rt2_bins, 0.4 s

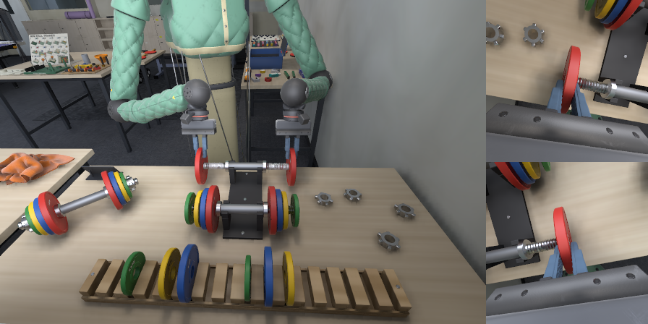R 532 -142 917, 32 -11 -94, -32 -95 0, 16. L 636 158 915, 33 -11 -94, -32 -95 0, 16. Base. Camera 1212 -159 1365, -78 19 -59, 26 96 -3

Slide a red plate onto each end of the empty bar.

0 138 156 128 128 128 128 255 118 100 128 128 128 128 255 128 128 128
